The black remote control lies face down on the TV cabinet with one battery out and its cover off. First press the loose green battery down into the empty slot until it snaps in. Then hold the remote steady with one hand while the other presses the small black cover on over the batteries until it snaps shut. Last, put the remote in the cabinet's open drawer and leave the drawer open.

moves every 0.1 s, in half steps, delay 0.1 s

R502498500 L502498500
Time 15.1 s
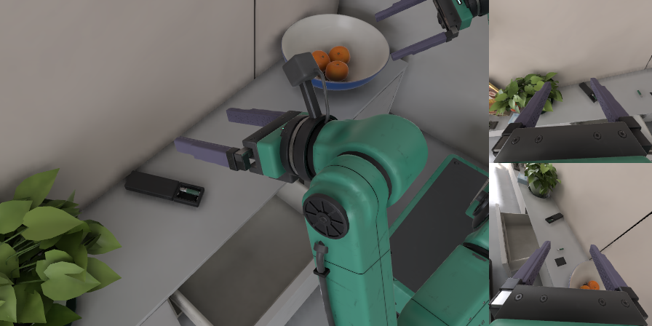C554 R567629421410541490475467591080e656667421 L486601339428543554567521572080e541636271

R497500494498500498500 L499506504504496500500
R492500485495502495496 L491520509510490499500
R482502472492504487500 L480546519520482498500
R472502457487504479493 L471572528528472497500
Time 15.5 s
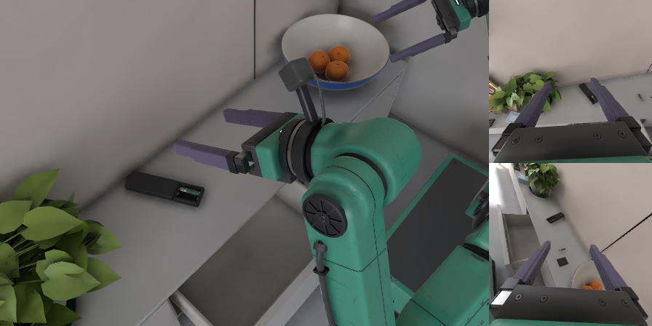C554 R565629418411545490474471592076e653665423 L483606341425540552561515578080e543641272

R465506446485506474500 L466588534532466494500
R460508440484508470497 L466592536531466492500
R460512438486510469500e423446528 L470590538529468490500
R458516437490512471496e431438527 L474588537523472487500
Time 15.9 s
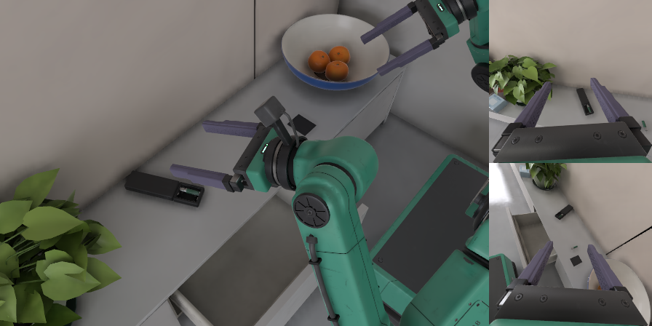C554 R556632406422562489476487596070e637655431 L476625349415535540540493591080e549652275

R458522441495514474500e438436520 L478584535514476484500
R459528445499516476497e441438511 L480582535508480483500
R462534450503520479500e444440503 L484578534504484481500
R462540456508524483496e447444499 L488574534499488480500
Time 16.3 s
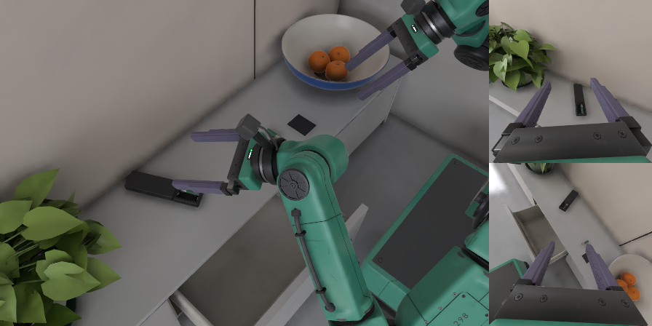C554 R547638394434575498486491599063e624641433 L471643357415542530524482595080e546654281

R463548464513526488500e450448490 L490572533493492479500
R464556472517528494495e452452484 L490572535491494477500e470494538
R467562482520532498500e455456479 L491574537487494475500e462480537
R473570491521536503496e456462473 L490574535483496474500e459474541
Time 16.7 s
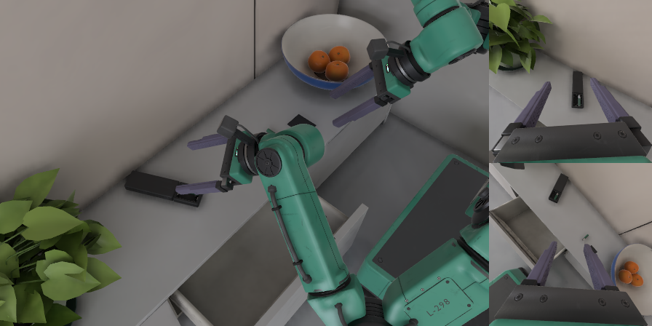C554 R540648389441579518504481598054e616632431 L469657363420556523517483597080e542654287

R478574505519538510500e465472474 L490574535479500474500e462476549
R484574516516538514496e473480477 L488572536477504475497e467480555
R492572529510536517500e484486486 L482568536477506481500e472480554
R497570543505534522495e496492497 L472562538480510488496e478480547
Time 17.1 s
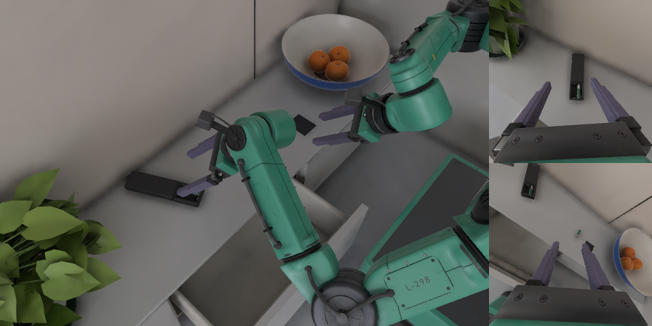C554 R535664391444570544533469589046e608626426 L466674371432572512514497599080e534649297

R505566554497532525500e507490509 L460550531490514503500e483480526
R510564563489530526496e517486522 L449538527502516516500e492488503
R515558569483526524500e530494532 L454522518508514519500e499496492
R517554572479524525500e545512541 L465510510510510517500
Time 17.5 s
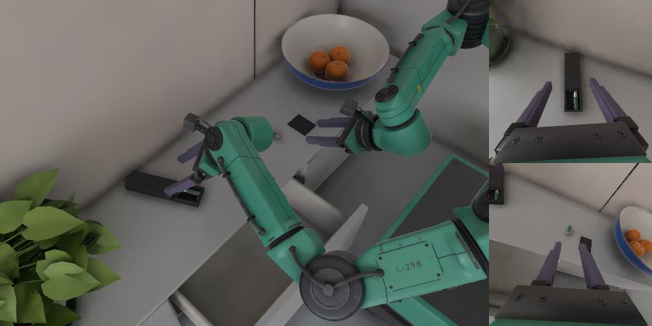C554 R537680405444562555559483579037e610623429 L456685378429569516524502597076e531646303

R518542562478518521500 L480500502509506511500
R514530545484512514500
R509516525491508507500
hold
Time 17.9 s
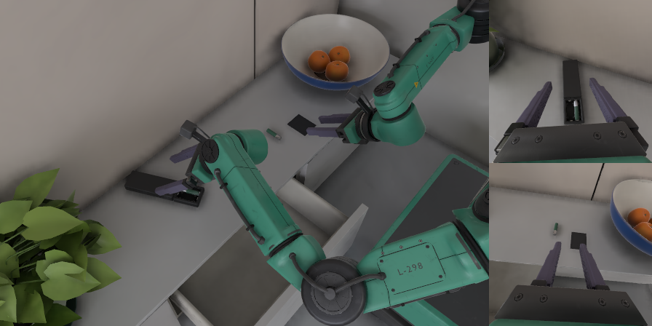C554 R539687415443562554568499573037e619627435 L454685378427565520526500596076e531646301

hold
hold
R500498500
hold
R500496500 L502496502
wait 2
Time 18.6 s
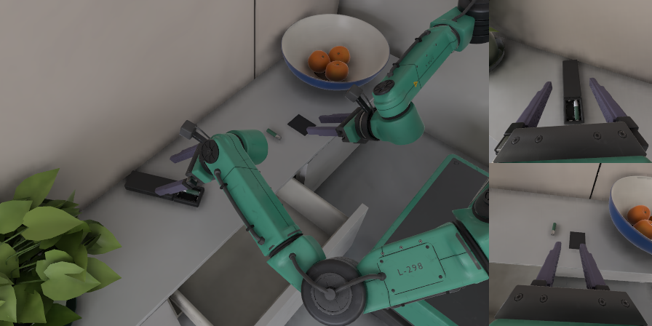C554 R539687416443562554569500573037e619627435 L454685379427565520527500596076e531646302

R502498500500500502500
L498504500
L494512501500500500496
L488526503
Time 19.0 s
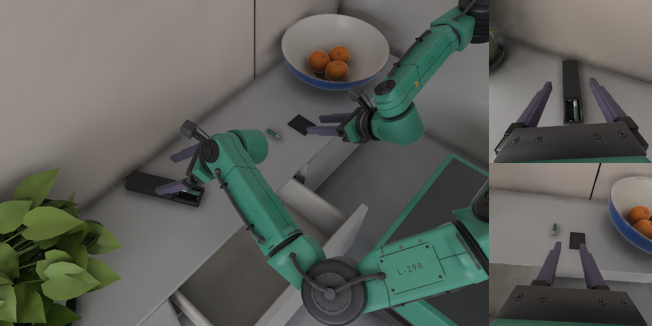C554 R539687415443561554569500573037e619627435 L453686379427565521527500596076e531646302

L482536504500500502494
L482540504
L486538504
L490530503500502500500
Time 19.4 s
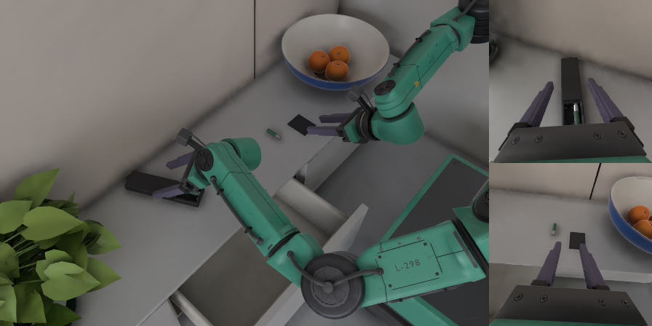C554 R539687415443561554569500573037e619627435 L450694380426564521527500596070e532649306

L494524503
L500514500
L502508500
hold
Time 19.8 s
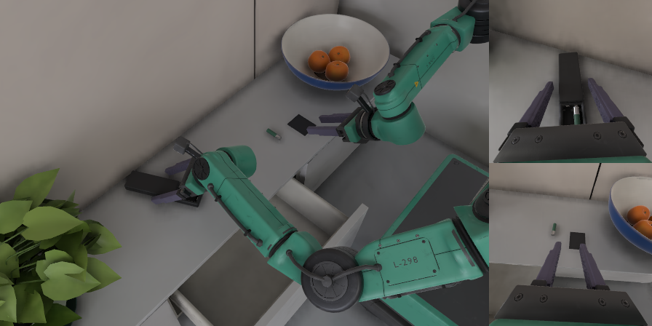C554 R539687416443561554569500573037e619627435 L449698380427565521527500596070e532649307

hold
hold
L500496500500500500460
L500496500500500500460
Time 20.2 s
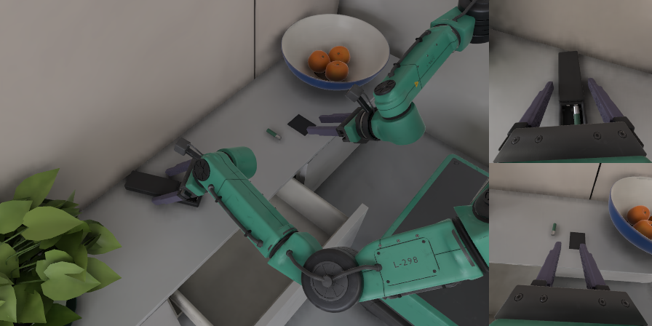C554 R539687416443561554569500573037e619627435 L449699380427565521527500596068e532650307

L502498500500500500460
L502498500500500500490
L502498500500500500490
L500498500500500500490
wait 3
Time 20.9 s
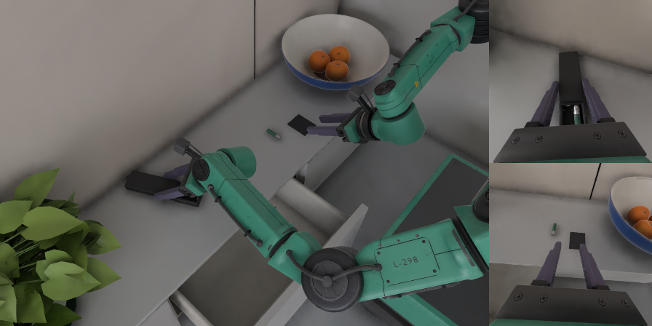C554 R539687415443561554569500573037e619627435 L449699380427565521527500596047e532650307

hold
L502490500
L504482500500498500500
L510470499500492502500
L524468497500484502500e490484497
L548476494500472500500e482468502
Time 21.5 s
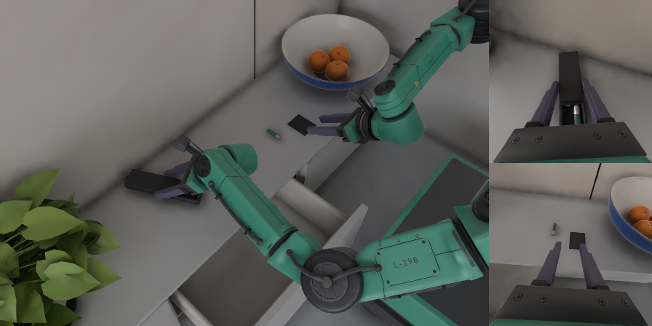C554 R539687415443561554569500573037e619627435 L450696380426565519525500597047e532649307

L567486490498460498500e478460517
L581494484498450498500e482466533
L586496481500446500500e488478548
R500498500 L589496483500444500500e497490557
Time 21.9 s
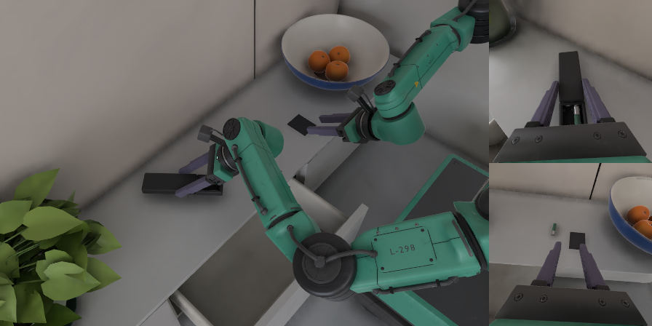C554 R539687416443561554569500573037e619627435 L463693378424565499499500600047e528642309

L591496485498444500500e502494566
L593498484498446500500e504494568
L587500487498448500500e508492564
L569508489500458500500e511496553
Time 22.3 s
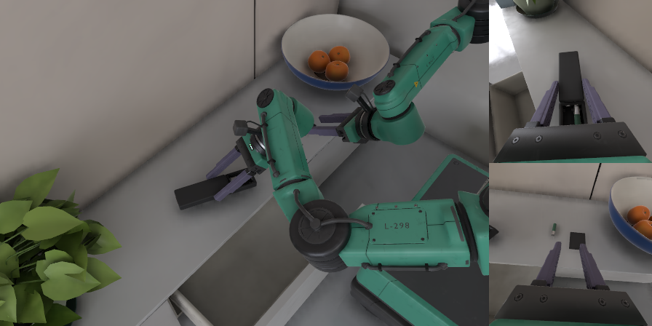C554 R539687416443561554569500573037e619627435 L484693374431564467456500590047e529640324

L549516492500470500500e511500539
L526522495e507500525
L510522499500494498500e504500516
L502514500e501498508
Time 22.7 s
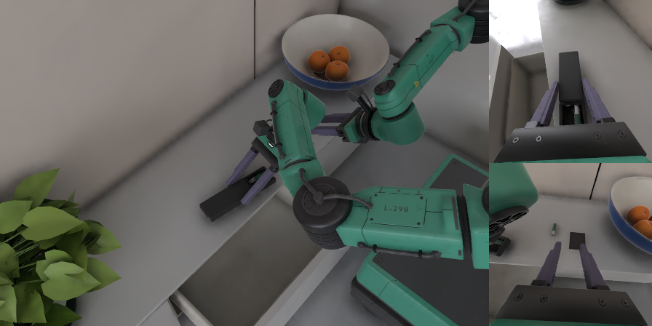C554 R539687416443561554569500573037e619627435 L492697373438564455441500581047e530640330

L500506502500500500521e501496506
Le500496504
L500500500
hold
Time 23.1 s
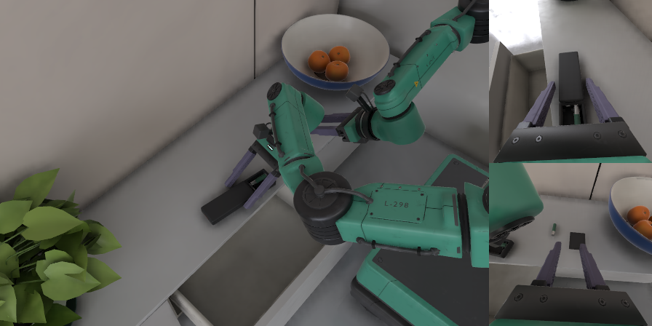C554 R539687416443561554569500573037e619627435 L492699373439565454440500580068e530639331

L502496500
L502486500
L500474498e492482497
L500458498504500498500e485464494
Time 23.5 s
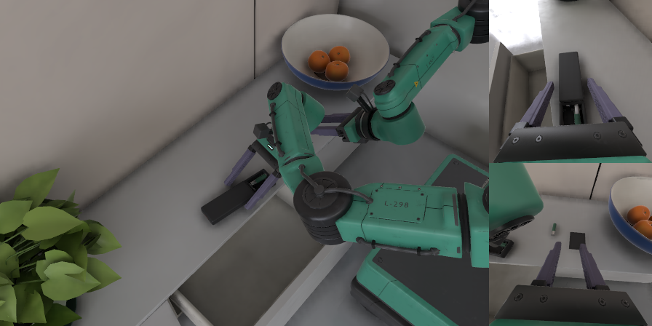C554 R539687416443561554569500573037e619627435 L492698373439565454440500580068e530639330

L498446498507500493500e480452486
L493456495514500480500e478450470
L491474491522500467503e480464452
L489488491531500458500e484478439
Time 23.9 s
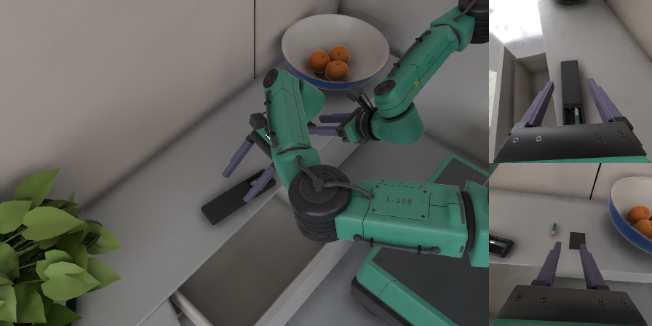C554 R539687416443561554569500573037e619627435 L492689372443571458441500581068e526630327

L491494491536498451500e490490437
L493496493538500451500
R500498500 L496498497538500451500
R490500501 L498498500536500451500
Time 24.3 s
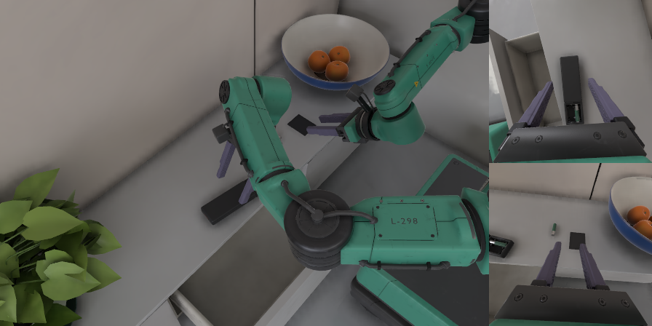C554 R539687416443561554569500573037e619627435 L489687371476595482441500581071e524627311

R476498501 L500496500536500451503
R456498501 L500494498538500451500
R440498503 L495492495538500451500
R432498504e464498470 L493492493536500451500
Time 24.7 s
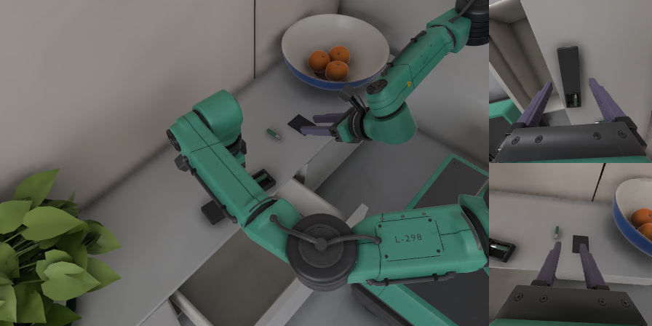C554 R532687416443562554569500573037e614628432 L489687370512599509440500580074e524629307

R434498504e462486469 L493492493533500456500
R448496504e470488473 L493492495526500467500
R466496502e482494482 L496492497517500478503
R484496500
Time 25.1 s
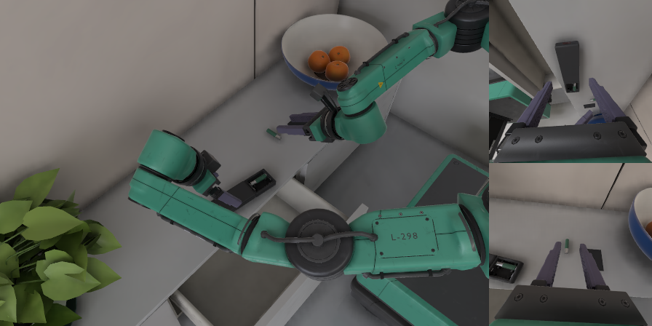C554 R520687417443562554569500572037e608626426 L487685369540587530441500580074e524630314

L502498498502500498500
hold
hold
hold
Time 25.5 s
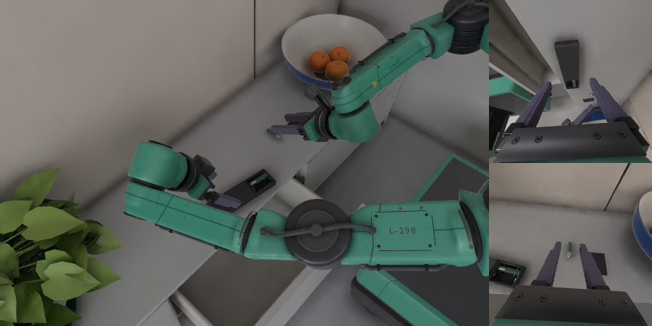C554 R518687417443561554569500573037e607625426 L487685369543585532441500580077e524631315

hold
R499508504500500500496 L504508501500500500497
R493518509500500500491 L507520505500500500494
R488532514e493510489 L511538509500498500500
R484542516500500500497e488506483 L515548510
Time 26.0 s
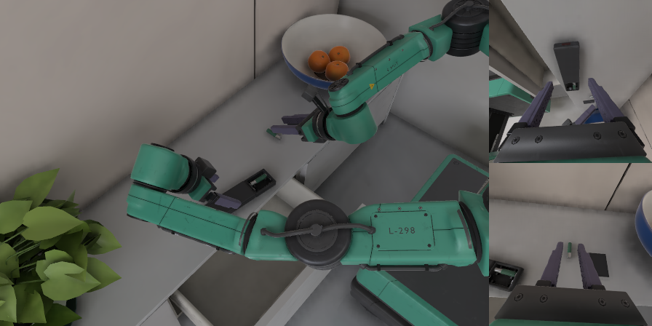C554 R517690418443561554569500573028e607626425 L487688369543585532440500580071e525631315

R488542514e488506483 L513548508
R493532507e490506485 L509538507
R498520502e493502489 L504524503
R500512502e493500491 L502512500
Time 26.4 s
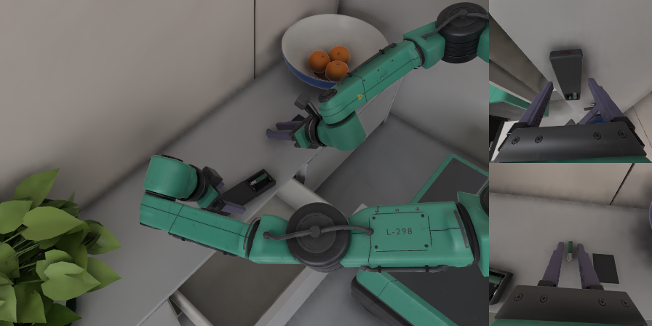C554 R515699421443562554569500573026e604628421 L490699371543585532440500580071e526636317

Re495500495 L502504500
hold
hold
R502498500500500500474 L502498498500500500460
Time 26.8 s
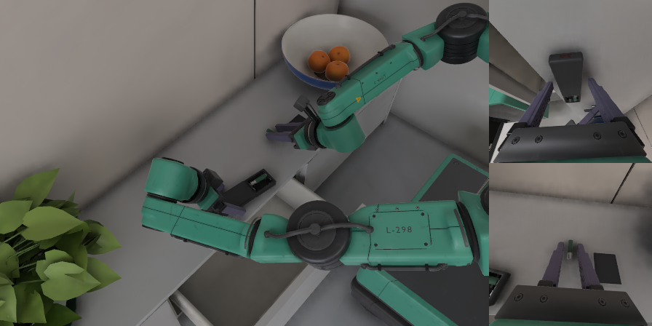C554 R515699421443561554569500573026e604627421 L490699371543585532440500580071e526636317

L502498498500500500460
L502496500500500500460
L502496500500500502490
L502496500500500502490
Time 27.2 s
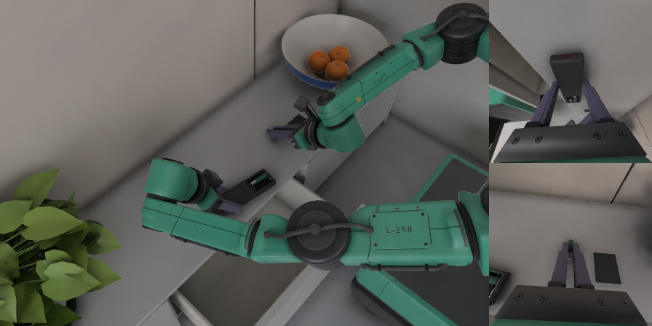C554 R515699421443562554569500573009e604627421 L490699371543585532440500580047e526636317

L502498500500500500490
hold
hold
hold
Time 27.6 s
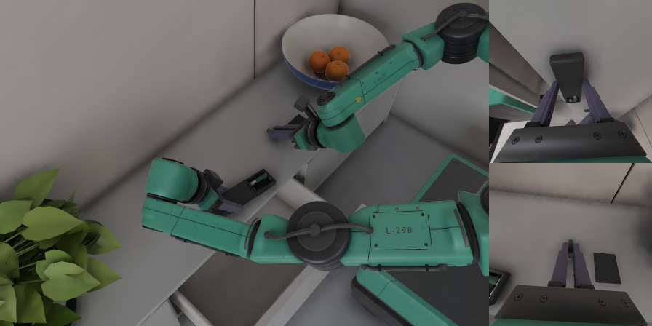C554 R515699421443562554569500573009e604627421 L490699371543585532440500580047e526636317

hold
hold
R500498500500500500510
R500498500500500500506
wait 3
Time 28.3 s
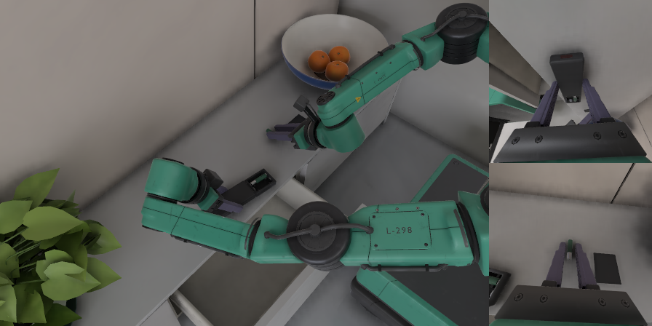C554 R515699421443562554569499573015e604628421 L490699371543585532440500580047e526636317

L502496500
R500500500
R500504500
R500506502500500500485
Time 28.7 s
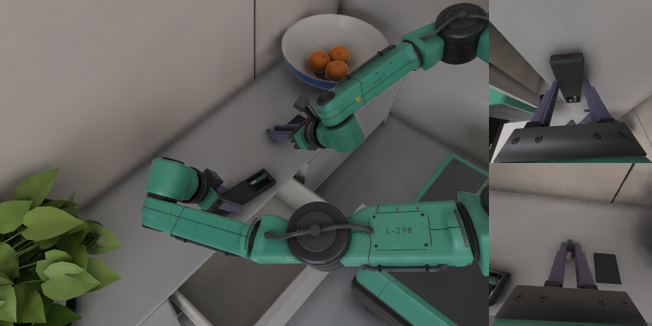C554 R515700421443562554569499573015e604628420 L490699371542585532440500580047e526636317

hold
hold
hold
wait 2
R500488500
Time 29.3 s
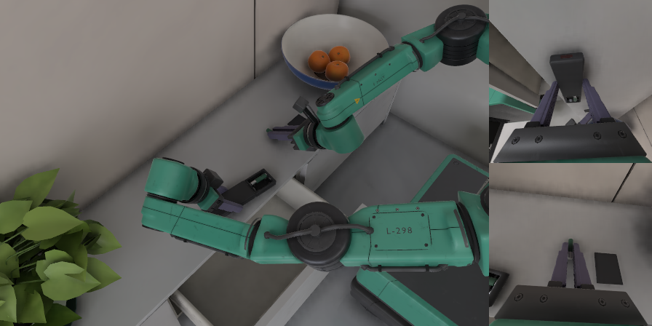C554 R514700421443562554569499573010e604628420 L490699371542585532440500580047e526636317

R500476500
R500460498498498500500
R499452492498492498500
R496458482497482494500
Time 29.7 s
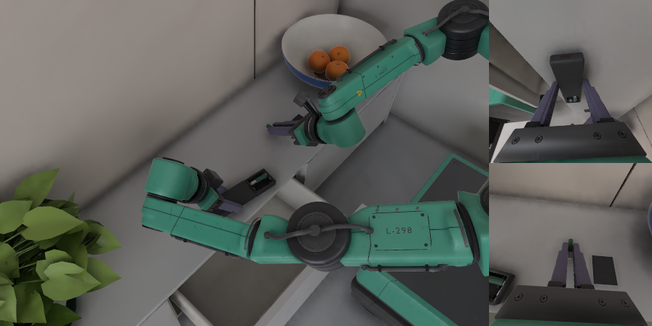C554 R514693420442563552567500574010e605624423 L490699371543585532440500580047e526636317

R492474471495470491500
R491488459490458487500
R490496449490448485500
R489500445492444487500
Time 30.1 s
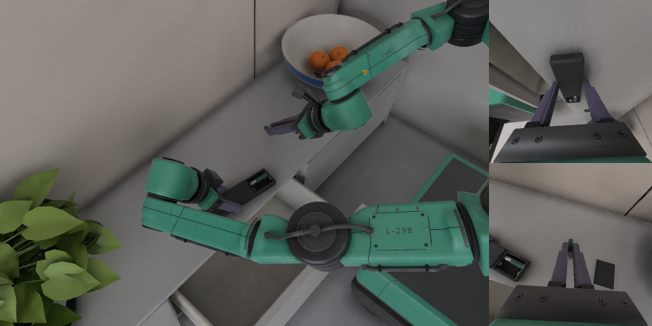C554 R512690414437569535548499588010e607621426 L490699371543585532440500580047e526636317

R489500445494444487500
R489500443495444489500
R489500443497444490500
R489502443499442494500
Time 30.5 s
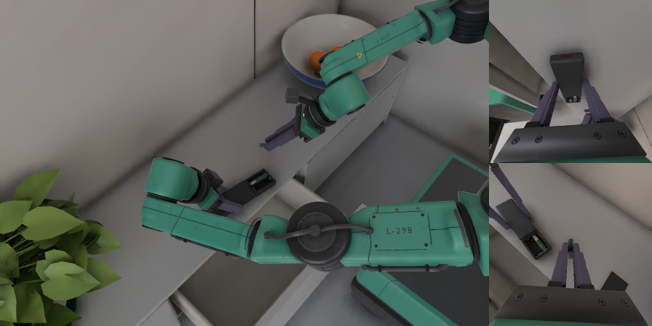C554 R510691402436576506509499600010e610621429 L490699371542585532440500580047e526636317

R489500443500442498500
R491500445498442502500
R491500445499444504500
R494502448499448504500
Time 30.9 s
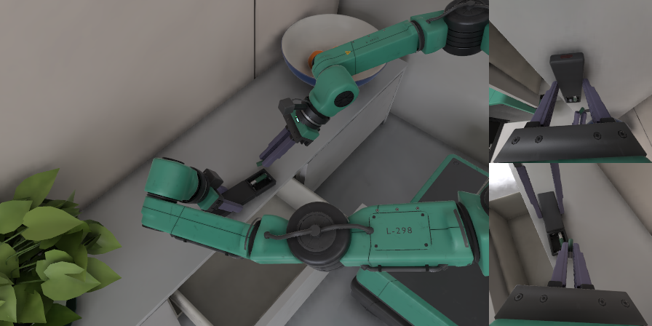C554 R507691390440577479468500595010e609628427 L490699371542585532440500580047e526636317

R494504454499452504500
R498510468499466504500
R500516482499482504500
R501516492500492502500
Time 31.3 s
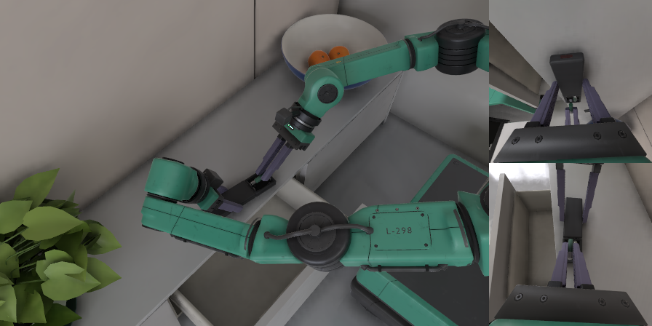C554 R506693381447576462442500581010e607636421 L490699371542585532440500580047e526636317

R501510496
R500504500
hold
hold
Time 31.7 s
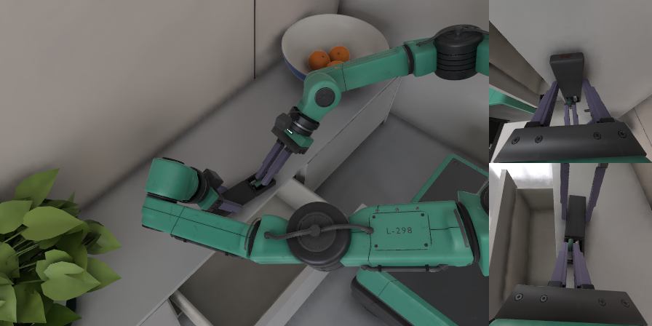C554 R506695381448576461440500580010e607638420 L490699371542585532440500580047e526636317

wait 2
R502502502
R500506502
R500508502
R500506500
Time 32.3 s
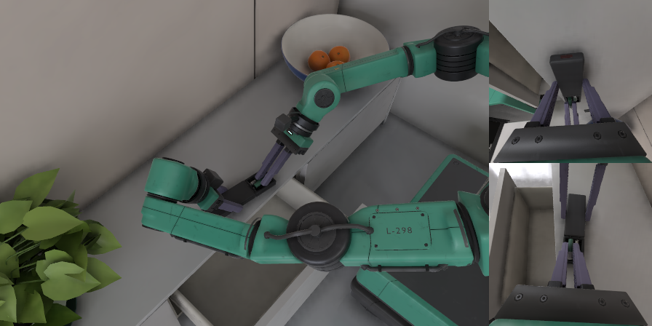C554 R506697381448576461440500580010e607639419 L490699371542585532440500580047e526636317

R500504498
R500500496
hold
hold
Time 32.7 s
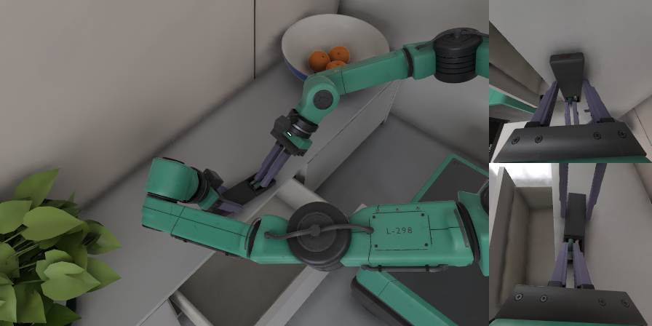C554 R506697381448576461440500580009e607639419 L490699371542585532440500580047e526636317

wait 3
R500500498
R500500498500500500510
R500500498500502500508
hold
hold
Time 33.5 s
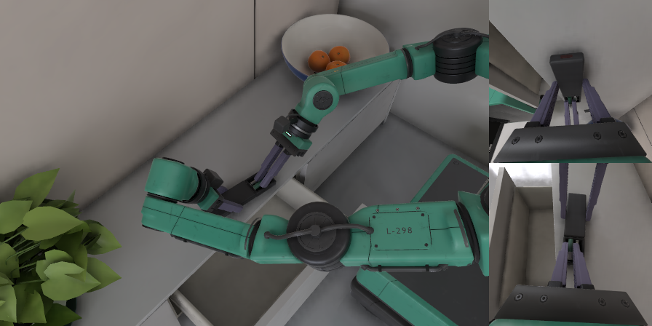C554 R505697381447576461440500580010e606639418 L490699371542585532440500580047e526636317

hold
R502498498
R503494496
R509492489
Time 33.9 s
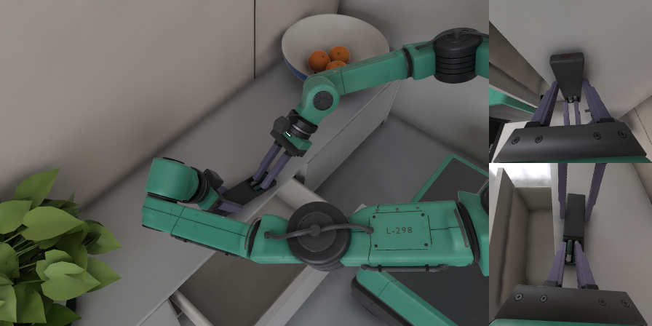C554 R505697381447576461441500581017e606639419 L490699371543585532441500580047e526636317

R512494482
R508500487
R505506493
R503510496
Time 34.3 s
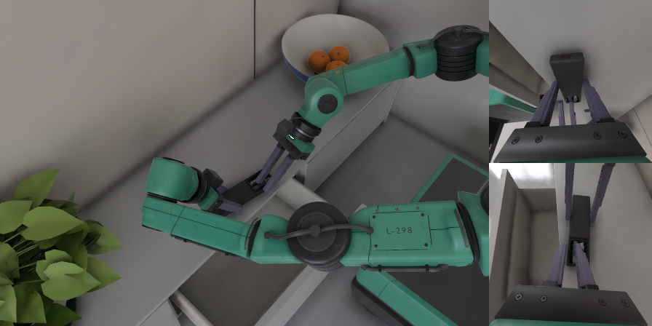C554 R507697378447576461441500581018e607638420 L490699371542585532440500580047e526636317

R504514498
R504520498
R504526498
R506530497
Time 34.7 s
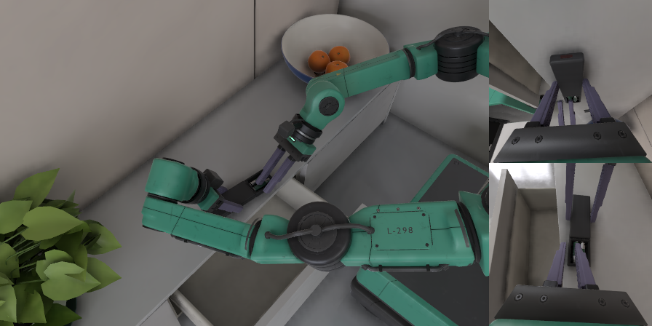C554 R507697378446575461441499581017e607639420 L490699371542585532440500580047e526636317

R506532497
hold
hold
R506534497
R506536497
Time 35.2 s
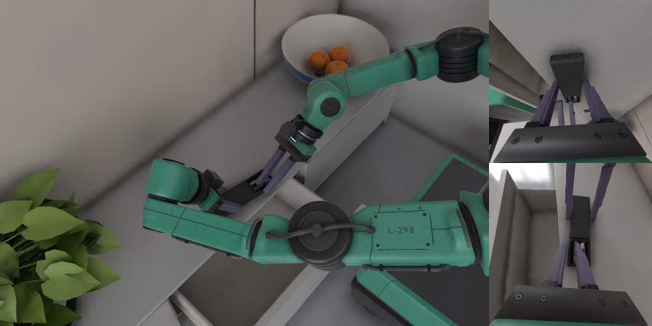C554 R507697378445574461441498581017e608640420 L490699371542585532439500580047e526636317

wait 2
R506534497
R506528497
R506520497
R506510499501498494503
R506502499
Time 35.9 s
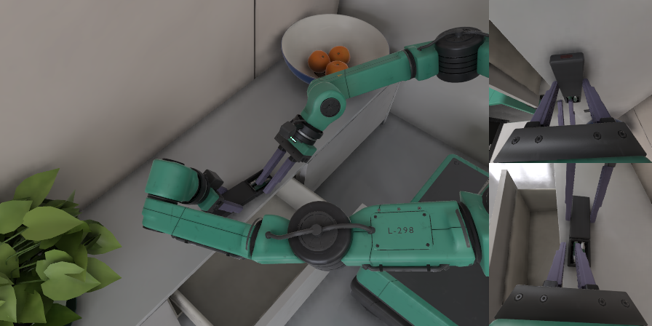C554 R507697377445574461441499581018e608639420 L490699371542585532440500580047e526636317

R504494500499498494504
R500492502500500496500
R500490502
hold
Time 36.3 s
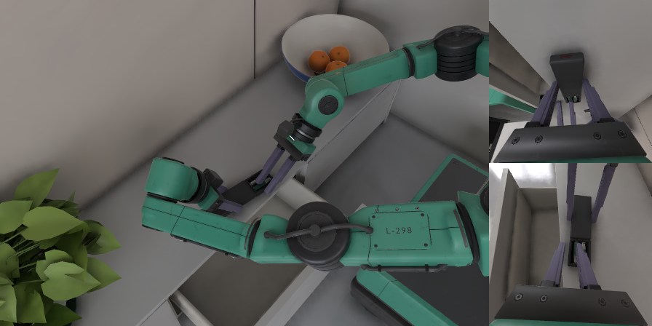C554 R507697378447576461440500580022e607638420 L490699371543585532440500580047e526636317

hold
R500498500
hold
hold
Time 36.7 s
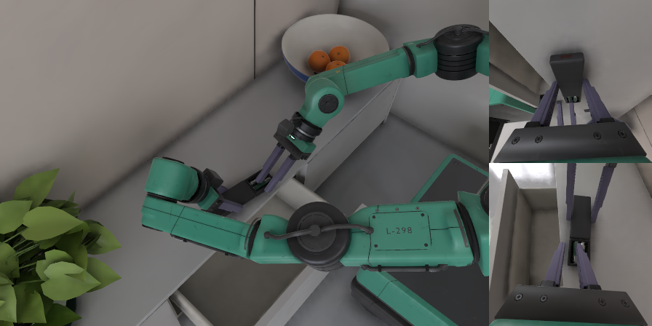C554 R507696378448576461440500580022e607638420 L490699371542585532440500580047e526636317

R502506500
R502512500
R504510498
R507506493
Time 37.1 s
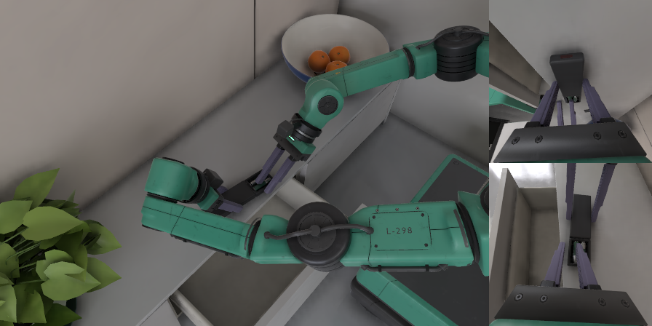C554 R507697378447575461440500580022e607639420 L490699371542585532440500580047e526636317

R509506491
R509504491
R507498493
R505494495
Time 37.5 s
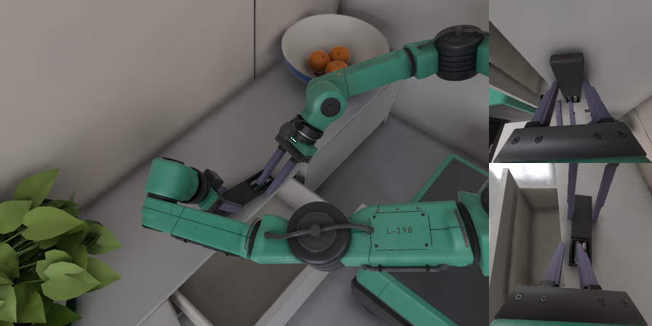C554 R508697377447575461441499580022e608638420 L490699371543585532440500580047e526636317

R498492502
R493494511
R495502509
R498510502
